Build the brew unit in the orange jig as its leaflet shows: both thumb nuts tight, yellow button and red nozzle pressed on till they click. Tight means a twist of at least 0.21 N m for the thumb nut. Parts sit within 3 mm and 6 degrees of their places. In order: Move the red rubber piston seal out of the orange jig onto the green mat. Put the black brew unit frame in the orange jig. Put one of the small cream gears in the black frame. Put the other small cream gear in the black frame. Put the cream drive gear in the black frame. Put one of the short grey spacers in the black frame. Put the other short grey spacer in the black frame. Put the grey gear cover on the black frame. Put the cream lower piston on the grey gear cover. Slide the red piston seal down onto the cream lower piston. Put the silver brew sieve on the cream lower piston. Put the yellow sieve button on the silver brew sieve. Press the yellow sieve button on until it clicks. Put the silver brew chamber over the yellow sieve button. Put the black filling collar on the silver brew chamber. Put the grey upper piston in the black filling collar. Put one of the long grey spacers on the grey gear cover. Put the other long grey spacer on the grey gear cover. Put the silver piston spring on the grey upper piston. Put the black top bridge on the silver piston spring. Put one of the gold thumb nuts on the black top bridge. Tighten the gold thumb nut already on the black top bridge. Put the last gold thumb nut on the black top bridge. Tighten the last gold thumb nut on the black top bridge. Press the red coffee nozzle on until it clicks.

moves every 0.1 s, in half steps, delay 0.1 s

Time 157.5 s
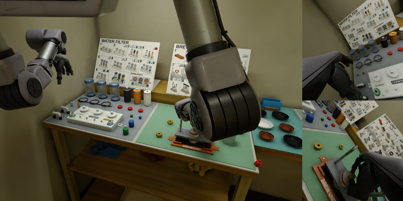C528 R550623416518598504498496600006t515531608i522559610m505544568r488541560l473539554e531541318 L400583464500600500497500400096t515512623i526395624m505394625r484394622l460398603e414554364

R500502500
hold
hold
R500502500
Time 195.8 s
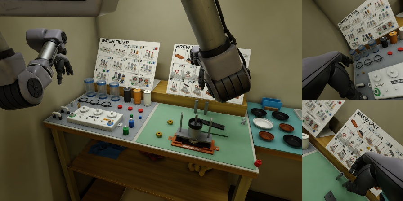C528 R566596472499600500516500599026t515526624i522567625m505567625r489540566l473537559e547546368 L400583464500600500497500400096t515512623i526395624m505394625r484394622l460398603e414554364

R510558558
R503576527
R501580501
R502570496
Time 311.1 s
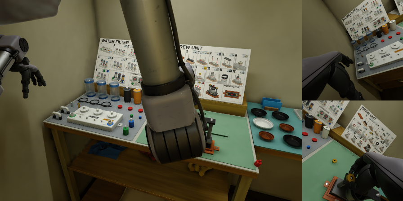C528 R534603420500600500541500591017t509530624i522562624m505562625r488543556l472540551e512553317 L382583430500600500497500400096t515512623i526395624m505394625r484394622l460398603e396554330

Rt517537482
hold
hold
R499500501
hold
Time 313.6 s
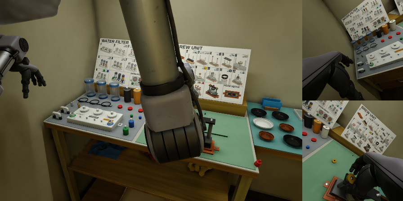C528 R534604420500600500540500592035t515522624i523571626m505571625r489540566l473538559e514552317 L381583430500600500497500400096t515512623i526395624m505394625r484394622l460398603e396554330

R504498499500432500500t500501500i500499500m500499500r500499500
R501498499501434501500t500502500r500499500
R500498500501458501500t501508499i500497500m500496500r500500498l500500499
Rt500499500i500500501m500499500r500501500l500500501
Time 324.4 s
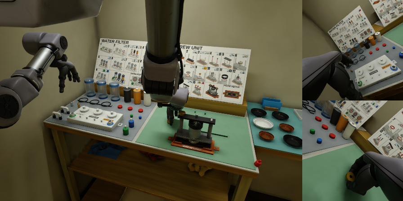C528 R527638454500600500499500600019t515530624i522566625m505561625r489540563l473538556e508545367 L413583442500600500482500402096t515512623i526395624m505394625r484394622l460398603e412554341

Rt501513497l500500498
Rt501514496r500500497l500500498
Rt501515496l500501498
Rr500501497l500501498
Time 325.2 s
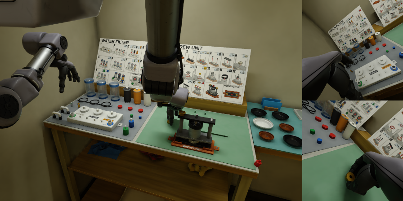C528 R527638454500600500499500600018t515530624i522565625m505561625r488542556l472540551e508545367 L413583442500600500482500402096t515512623i526395624m505394625r484394622l460398603e412554341

Ri499490497r500501499
Rm500492497
Rt502518494
R503488497500496500500t502519494
R507464490500492500500i499489497
R518440478500484500500
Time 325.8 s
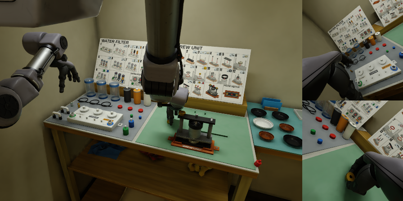C528 R528636454500600500497500600018t515530624i522565625m505561625r488543556l472540551e508547363 L413583442500600500482500402096t515512623i526395624m505394625r484394622l460398603e412554341

R528422466500472500500
R536412459500464500500
R539408456499460501500
R536412456499460501500
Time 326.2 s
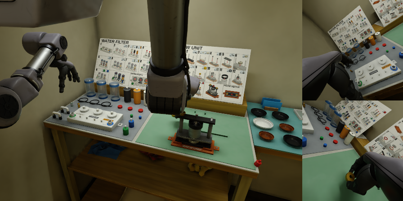C528 R534619446501600500475500597018t515530624i522565625m505561625r488543556l472540551e515552348 L413583442500600500482500402096t515512623i526395624m505394625r484394622l460398603e412554341

R536414456500460503500
R536422456499462501500
R540430455499460501500
R537448455499460501500
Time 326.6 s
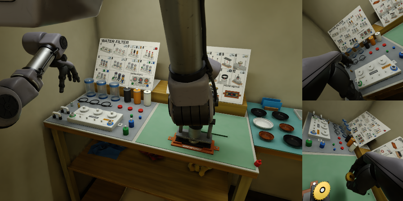C528 R541601436501600501448500586018t515530624i522565625m505561625r488543556l472540551e530551340 L413583442500600500482500402096t515512623i526395624m505394625r484394622l460398603e412554341

R539462456499462501500
R539476456497464503500
R539486456499462501500
R540496455499462501500
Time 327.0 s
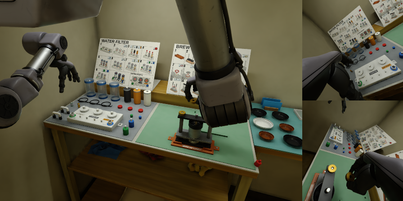C528 R550593426501600500426501567018t515530624i522565625m505561625r488543556l472540551e544546336 L413583442500600500482500402096t515512623i526395624m505394625r484394622l460398603e412554341

R537504455499462501500
R537508458499462501500
R539510456499462501500
R536514459499464501500
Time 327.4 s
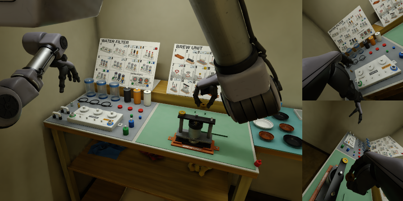C528 R558594417501600500410501543018t515530624i522565625m505561625r488543556l472540551e553541334 L413583442500600500482500402096t515512623i526395624m505394625r484394622l460398603e412554341

R528524466500470500500
R518524478500480500500
R509512489
hold
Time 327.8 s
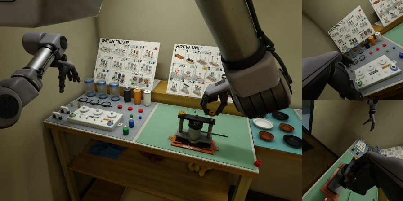C528 R563599410500600500403500525018t515530624i522565625m505561625r488543556l472540551e555540335 L413583442500600500482500402096t515512623i526395624m505394625r484394622l460398603e412554341

hold
R501506501
R503512503499500501500
R500514503
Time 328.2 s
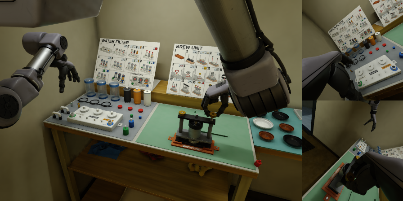C528 R563600410500600500403500525018t515530624i522565625m505561625r488543556l472540551e554540336 L413583442500600500482500402096t515512623i526395624m505394625r484394622l460398603e412554341

R499510501
R500506500
hold
hold
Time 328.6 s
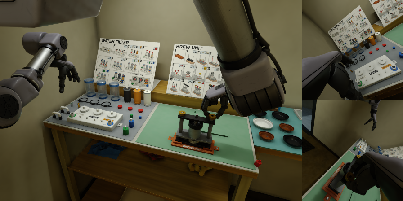C528 R563602411500600500403500525018t515530624i522565625m505561625r488543556l472540551e553540337 L413583442500600500482500402096t515512623i526395624m505394625r484394622l460398603e412554341

R500502497t502517495m500493498
R499506496t501512497i499492498m500495499
R499506496t500504499i500497499m500498499
Rt500501500i500499500m500499499
Rt500501500
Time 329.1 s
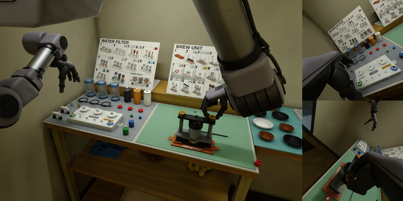C528 R563602410500600500403500525021t514528624i522566625m505562625r488543556l472540551e553541337 L413583442500600500482500402096t515512623i526395624m505394625r484394622l460398603e412554341

Ri500499500
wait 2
R500500497501546499500t501503499
R500502497501592499500
R499502493500608500500m500497499
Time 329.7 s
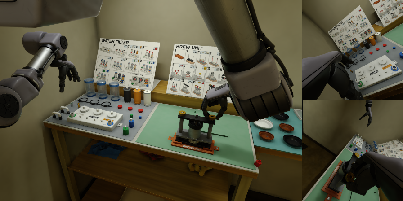C528 R563603410501600500417501556021t514528624i522566625m505562625r488543556l472540551e555540326 L413583442500600500482500402096t515512623i526395624m505394625r484394622l460398603e412554341

R499500499501608501500t501503499i500498499
R497502500503608500500t501504499i500497499
R496502498503608500500
R494500500503610500500t502503500i500498500m500498500r500497510l501497508
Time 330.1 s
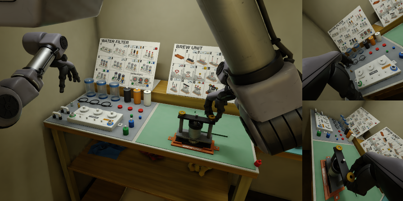C528 R563603410500600499483501598021t514528624i522566625m505562625r488543556l472540551e547544310 L413583442500600500482500402096t515512623i526395624m505394625r484394622l460398603e412554341

R494500500501610499500t502507499i500497500m500497499r500498508l501498507
R494500503501612499500t503512498i500495499m500494498r500500503l500500502
R494500503501610499500t502510498m500495498r500500497l500500498
R494500503500610497500t502506499i500497499m500496499r500500497l500500498
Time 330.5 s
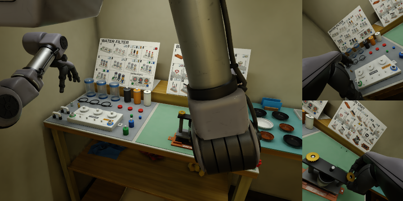C528 R563603410499600500561501579019t514529624i522566625m505562625r489541561l473538555e524553312 L413583442500600500482500402096t515512623i526395624m505394625r484394622l460398603e413554341

R496500504500608497500t502504499i500498499m500498499r500500497l500501498
R497500506500612497500t502503499r500501498
R497500506500610500500t501502499i500499500m500499499r500501500
R498500507500610500500r500500502l500499501
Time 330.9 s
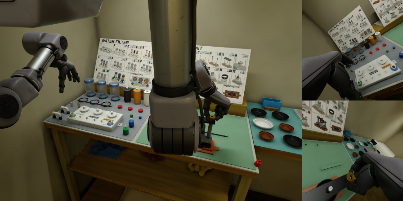C528 R563603410499600500599501511021t514528624i522566625m505562625r488541559l472539553e511556329 L413583442500600500482500402096t515512623i526395624m505394625r484394622l460398603e413554341

R500500506499610499500t502506499i500497500m500497499
R500500506499610499500t502509498i500496499m500496499r500500499l500500499
R500498503499600499500t503511498m500496499r500501497
R501498501497562500500t502509498l500501498
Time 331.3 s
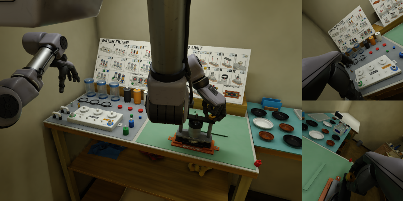C528 R563603410500600501577501436020t513528624i522565625m505561625r488541559l473539553e513552350 L413583442500600500482500402096t515512623i526395624m505394625r484394622l460398603e413554341

R501498501497522500500m500497499r500501498l500501498
Rt502507498i500498499
Rm500498499
Rt502506499l500500501
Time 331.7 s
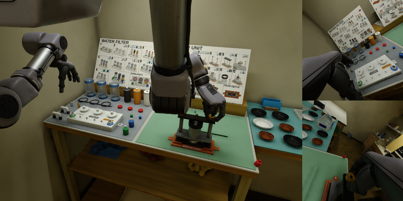C528 R563603410500600500570500429021t513528624i522565625m505562625r488542557l472540552e514551353 L413583442500600500482500402096t515512623i526395624m505394625r484394622l460398603e412554341

Rt502505500i500499500l500500501
Rt501502500m500499500
R501500501500494500500t500500499i500501500m500501500l500500499
R501500501500456500500
R500500500500414500500t500499500i500501500m500501500
R497502497500396500500i500502500m500501500
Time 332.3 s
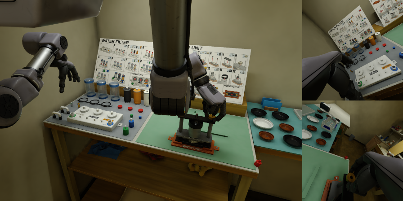C528 R563603411500600500585500447023t513527624i522566625m505563625r488542557l472540551e511553345 L413583442500600500482500402096t515512623i526395624m505394625r484394622l460398603e412554341

R497500500503392500500t500497500i500503500m500503500
R500500500503390500500t500498500i500503500
R500500500500392500500i500501500
R500500500500392500500t501500500m500503500r500499503l500499503
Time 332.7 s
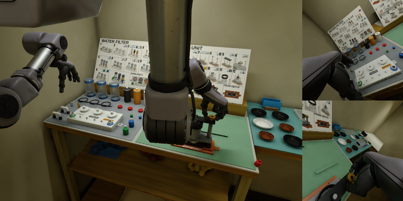C528 R563603410500600499597500526029t513524624i522569625m505566625r488542557l472540551e513556324 L413583442500600500482500402096t515512623i526395624m505394625r484394622l460398603e412554341

R500498500503392500500t501500500m500503500r500499505l500498505
R500498497503390503500t501500500m500503500r500499505l501498505
R500500497503392503500i500501500r500499505l500499505
R501500499503390503500r500499504
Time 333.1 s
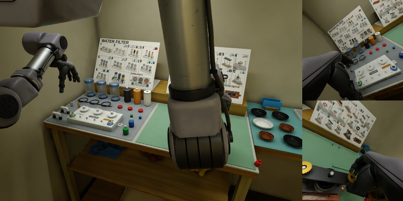C528 R563603410501600499547501588030t514524624i522569625m505570625r489541562l473538556e530551310 L413583442500600500482500402096t515512623i526395624m505394625r484394622l460398603e412554341

R501498499500392503500r500499503
R503498500500392503500l500500501
R501498501500390503500t501500500
R501498501500390503500
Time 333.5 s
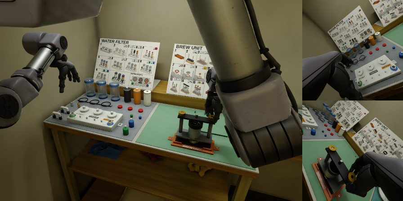C528 R563603410502600499468501595031t514524624i523570625m505570625r489540566l473538559e551542312 L413583442500600500482500402096t515512623i526395624m505394625r484394622l460398603e412554341

R501498501498392504500
R501498501498390504500
R501496501498392504500m500498500
R499496501497390503500t500504500i500496500m500495500
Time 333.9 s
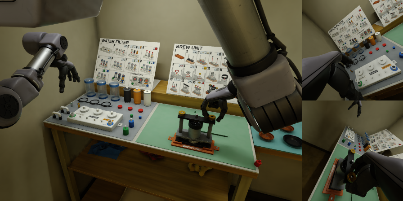C528 R564603410502600501409501542031t515524624i523570625m505570625r489540566l473538559e554541333 L413583442500600500482500402096t515512623i526395624m505394625r484394622l460398603e413554341

R499498501497398503500m500495500
R497498503497434503500m500501500
R499496501496482501500t500499500i500501500m500499499
R500498497496540498500t500504499i500498500m500497499r500500499l500500499
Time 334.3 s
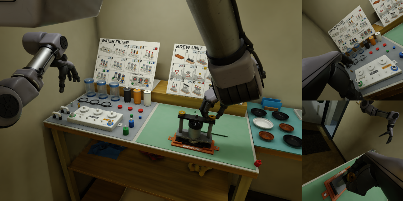C528 R563603410500600501401500484025t515527624i522567625m505567625r489540566l473538559e549540349 L413583442500600500482500402096t515512623i526395624m505394625r484394622l460398603e413554341

R500500497499584499500t501510498i500495499m500493498r500500497l500500497
R499502496500604500500t501513497i499493498m500493498
R499500499501608501500t501511497r500500497l500500498
R499500499501608501500t501511497m500492497r500500497l500500498
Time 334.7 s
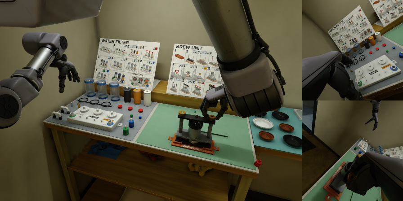C528 R563603410501600499415501552020t515530624i522565625m505565625r489540562l473538556e555540327 L413583442500600500482500402096t515512623i526395624m505394625r484394622l460398603e412554341

R499500499501608501500l500500498
R500500500503606500500r500500497l500500498
R500500500503604500500m500492498l500501498
R497500500503606500500r500501497l500501498
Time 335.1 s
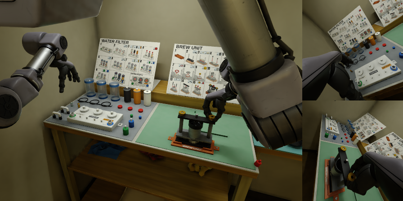C528 R563603410500600499468501595020t515530624i522565625m505565625r489540559l473538554e548543310 L413583442500600500482500402096t515512623i526395624m505394625r484394622l460398603e412554341

R499500501501606499500
R499500501501606499500m500492497l500501498
R499500501501606499500r500501499
R499502501500606497500
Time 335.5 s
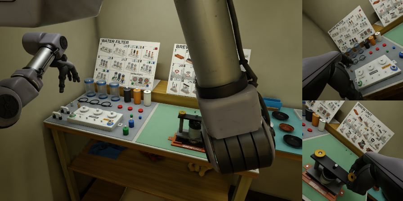C528 R563603410499600500545500589020t515530624i522565625m505565625r488541557l473539552e526552311 L413583442500600500482500402096t515512623i526395624m505394625r484394622l460398603e412554341

R499500501499606499500
R500500500499606499500r500501499l500501499
R501502501499606499500
R500500503499606499500
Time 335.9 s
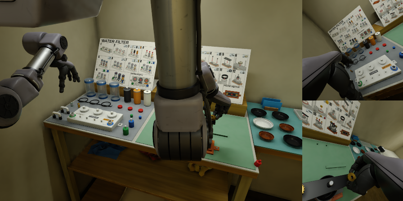C528 R563603410499600500595501531020t515530624i522565624m505565625r488542556l472540551e512556327 L413583442500600500482500402096t515512623i526395624m505394625r484394622l460398603e413554341

R500500500499600499500
R500500500499564499500
R500500500497524500500
Rt501509498i500497500m500493498
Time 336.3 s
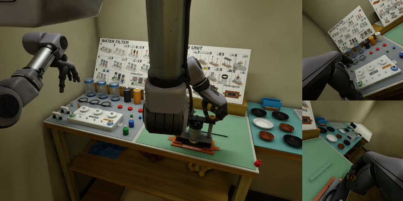C528 R563603410500600501597500474020t515530624i522565624m505565625r488543555l472540550e510555340 L413583442500600500482500402096t515512623i526395624m505394625r484394622l460398603e413554341

Rt501507498i500498500m500494498
hold
Rt501506499m500496499
Rt500502500i500499500m500498500
R499500499500494500500t499500500i500501500m500501500
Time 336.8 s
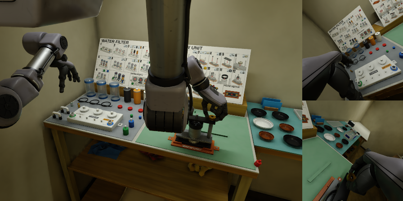C528 R563603410500600500596500474021t515529624i522565625m505565625r488543555l472540550e510554340 L413583442500600500482500402096t515512623i526395624m505394625r484394622l460398603e412554341

R499500499500458500500t500499500
R499502499500416500500i500501500m500501500
R500502497500396500500t500499500i500501500m500501500
R501500499503394500500t500498500i500503500m500503500
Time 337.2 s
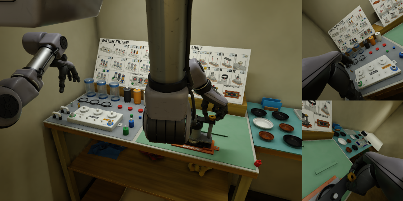C528 R563603410500600499597500524024t515528624i522567625m505566625r488543555l472540550e512556327 L413583442500600500482500402096t515512623i526395624m505394625r484394622l460398603e412554341

R500498500503394500500
R499498499501396501500t500498500m500502500r500499502l500499502
R500498500501394501500t500498500r500499505l501498505
R501496499503394500500m500501500r500498508l501497505
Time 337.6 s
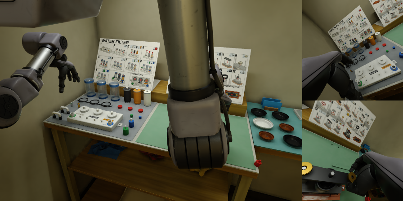C528 R563603410500600499551501586029t515525624i523570625m505569625r488542558l473539553e526552311 L413583442500600500482500402096t515512623i526395624m505394625r484394622l460398603e412554341

R501496499501394501500l500499505
R501498499500396503500r500499505l500500504
R501498501500396503500l500500503
R503498500500396503500l500500502
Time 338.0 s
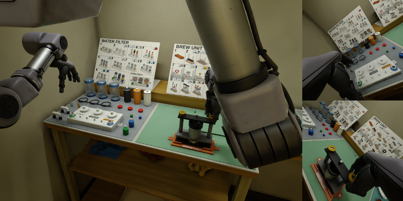C528 R563603409501600499474502596030t515524624i523570625m505570625r489540565l473538558e548543310 L413583442500600500482500402096t515512623i526395624m505394625r484394622l460398603e412554341

R503496503501394504500
R503496503501394504500
R501496501500394503500
R501498501499394501500t500501500i500499500m500498500
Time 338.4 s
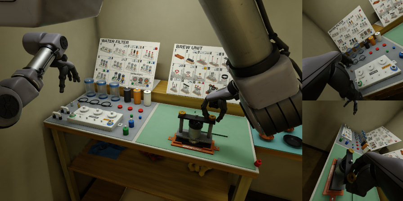C528 R563603410501600500413501549030t515524624i523570625m505570625r489540566l473538559e555540328 L413583442500600500482500402096t515512623i526395624m505394625r484394622l460398603e413554341

R500498503499394501500t500504500i500496500m500495500
R500496503499400501500m500495500
R499496501499438501500t500504500i500496500
R499498501497484500500i500499500m500498499
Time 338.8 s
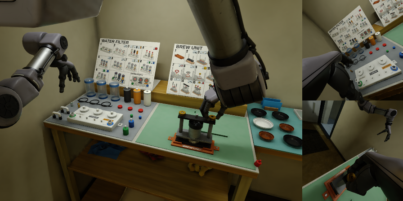C528 R563603410500600501401500486023t515528624i522566625m505565626r489540566l473538559e549540348 L413583443500600500482500402096t515512623i526395624m505394625r484394622l460398603e413554341

R501500499497538500500t501508498i500496499m500496498r500500498l500500498
R501500499497584500500t501513496i500494498m500494497r500500497
R499500496500602500500m500495498r500500497l500500497
R497500497501608501500t502512497i499492498m500493498r500500497
